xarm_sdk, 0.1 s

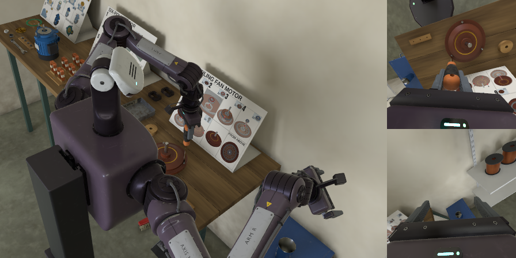R 464 -461 426, 81 -9 -57, -34 -88 -33, 110. L 465 117 215, 2 0 -100, 33 94 0, 31. Base. Camera -334 -700 1266, 53 52 -67, 75 -65 9
right.set_servo_cartesian([464.4, -461.4, 426.0, -149.8, -48.4, -44.5])
right.set_gripper_position(850)
left.set_servo_cartesian([465.0, 116.6, 214.6, 179.7, 1.2, 160.6])
left.set_gripper_position(243)
base.move(0.0, 0.0, 0.0)

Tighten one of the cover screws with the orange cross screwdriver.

right.set_servo_cartesian([464.2, -461.6, 426.0, -149.9, -48.4, -44.4])
left.set_servo_cartesian([465.4, 116.5, 208.1, 179.7, 1.2, 160.6])
left.set_gripper_position(169)
base.move(0.0, 0.2, 0.0)
